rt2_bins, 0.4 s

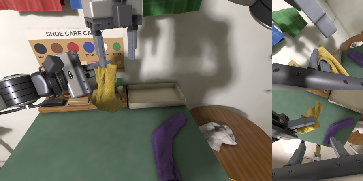R 440 -11 1136, 0 0 -100, 46 -89 0, 70. L 488 19 1095, 46 -89 0, -51 -27 -82, 4. Base. Head -8 36. Camera 126 -12 1263, 80 -11 -59, -14 -99 0

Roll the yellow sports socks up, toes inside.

0 145 97 130 114 122 128 93 128 128 128 128 128 128 246 128 128 128 128 128
